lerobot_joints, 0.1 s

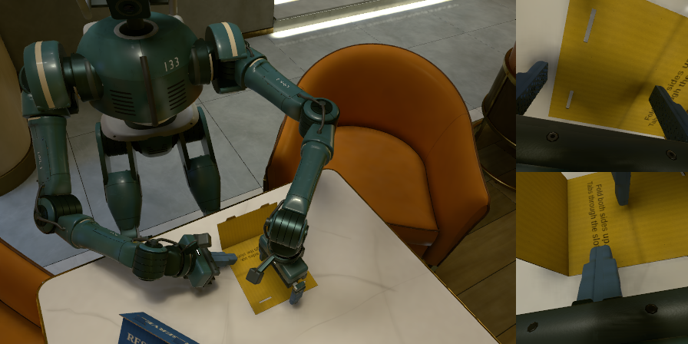R joints 46 8 -45 75 -96 72 -59, 482 102 766, -13 82 -55, 99 16 1, 0. L joints 87 28 -93 66 -89 90 -38, 562 191 776, -8 3 -100, -97 -24 7, 110. Torso joints 250. Base. Camera 963 -33 1578, -65 25 -72, 32 95 5
{"right_j1.pos": 46.0, "right_j2.pos": 7.9, "right_j3.pos": -45.3, "right_j4.pos": 75.3, "right_j5.pos": -96.1, "right_j6.pos": 72.4, "right_j7.pos": -59.3, "right_grip.pos": 0, "left_j1.pos": 86.7, "left_j2.pos": 27.5, "left_j3.pos": -92.5, "left_j4.pos": 65.8, "left_j5.pos": -89.5, "left_j6.pos": 90.1, "left_j7.pos": -37.5, "left_grip.pos": 100, "t1.pos": 250.3, "forward.pos": 0.0, "left.pos": 0.0, "turn_left.pos": 0.0}

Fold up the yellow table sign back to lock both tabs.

{"right_j1.pos": 46.0, "right_j2.pos": 7.7, "right_j3.pos": -46.0, "right_j4.pos": 74.4, "right_j5.pos": -96.9, "right_j6.pos": 72.6, "right_j7.pos": -59.3, "right_grip.pos": 0, "left_j1.pos": 85.3, "left_j2.pos": 28.6, "left_j3.pos": -92.4, "left_j4.pos": 67.2, "left_j5.pos": -90.6, "left_j6.pos": 87.0, "left_j7.pos": -45.4, "left_grip.pos": 100, "t1.pos": 249.7, "forward.pos": 0.0, "left.pos": 0.0, "turn_left.pos": 0.0}
